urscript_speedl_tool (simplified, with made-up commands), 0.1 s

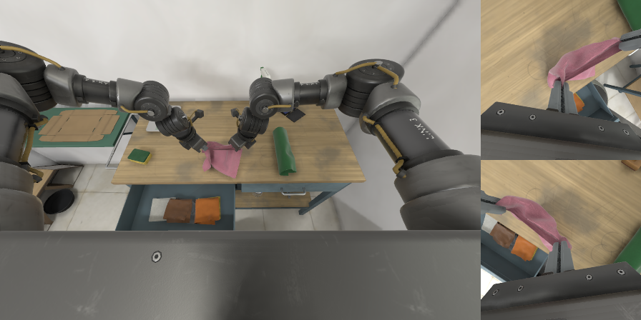R -9 548 398, -24 94 24, 70 0 72, 3. L -154 553 397, 25 94 22, 69 -1 -73, 3. Base. Head 0 59. Camera 1574, 0 86 52, 100 0 0

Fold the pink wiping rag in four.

right: speedl(in_tool([0.031, 0.071, 0.056, 0.00, 0.00, 0.00]), a=5)
right: rq_move(243)
left: speedl(in_tool([0.049, -0.053, 0.062, 0.00, 0.00, 0.00]), a=5)
left: rq_move(255)
set_base([0.000, 0.000, 0.00])
set_head([0.00, 0.00])
